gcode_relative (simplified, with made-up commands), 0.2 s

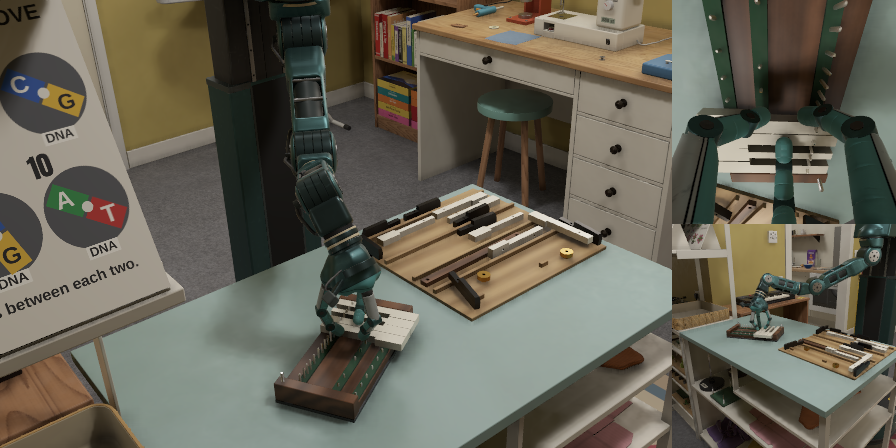R 611 -315 52, -4 3 -100, -100 -1 4, 31, tips 0 -24 152, 21 12 153, -20 11 152. Base. Camera 1479 -984 836, -71 53 -47, 62 78 -6

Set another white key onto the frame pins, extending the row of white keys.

G91 G1 X-0.4 Y0.1 Z4.0 A0.0 B0.0 C0.0 S32.8
M100 (thumb) 0.0 1.2 0.0
M100 (index) -0.5 -1.4 -0.5
